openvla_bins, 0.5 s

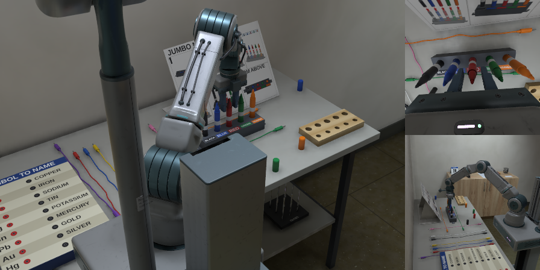R 90 -99 1760, 2 82 57, 84 -32 43, 37. Base. Camera 1055, -2 -82 -58

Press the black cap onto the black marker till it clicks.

117 98 75 128 128 128 86 128 128 128
